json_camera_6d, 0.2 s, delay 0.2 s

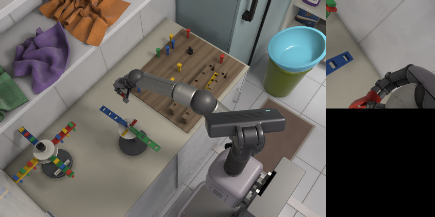R -178 -66 1467, 8 49 87, -83 -44 33, 11, tips 12 28 104, 20 52 105, 5 52 105, -8 36 46. Base. Camera 2282, -4 -47 -88
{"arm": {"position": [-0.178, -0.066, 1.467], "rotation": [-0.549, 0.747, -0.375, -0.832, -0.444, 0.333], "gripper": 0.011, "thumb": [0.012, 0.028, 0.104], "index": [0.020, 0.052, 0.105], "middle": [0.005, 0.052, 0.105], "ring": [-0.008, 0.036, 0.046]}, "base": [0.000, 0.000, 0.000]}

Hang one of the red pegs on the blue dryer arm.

{"arm": {"position": [-0.230, -0.041, 1.421], "rotation": [-0.562, 0.741, -0.367, -0.823, -0.458, 0.335], "gripper": 0.000, "thumb": [0.013, 0.041, 0.099], "index": [0.019, 0.046, 0.103], "middle": [0.005, 0.045, 0.102], "ring": [-0.008, 0.036, 0.046]}, "base": [0.000, 0.000, 0.000]}
